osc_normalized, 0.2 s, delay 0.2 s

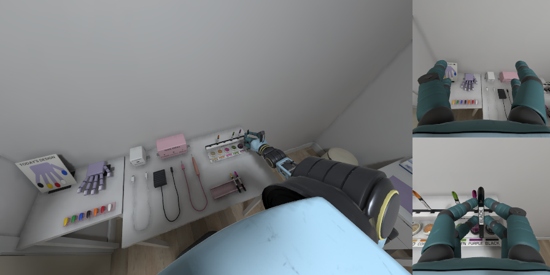R 421 -526 928, 91 -23 -35, -24 -97 1, 8, tips 19 -12 131, 19 12 131, -19 12 132, -19 -12 131. L 436 317 1331, 88 -31 -37, -28 -95 14, 112, tips 19 66 131, 19 -66 131, -19 -66 131, -19 66 131. Base. Head -33 50. Camera 116 -42 1535, 54 -35 -76, -54 -84 0

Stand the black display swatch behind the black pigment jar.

[0.086, -0.029, -0.009, -0.026, -0.114, 0.002, 0.89, 0.000, 0.000, 0.000, 0.000, 0.000, 0.000, 0.000, 0.000, 0.000, 0.000, 0.000, 0.000, 0.004, -0.002, -0.001, 0.000, 0.000, 0.000, -1.00, 0.000, 0.000, 0.000, 0.000, 0.000, 0.000, 0.000, 0.000, 0.000, 0.000, 0.000, 0.000, 0.000, 0.000, 0.000, 0.000, 0.000]
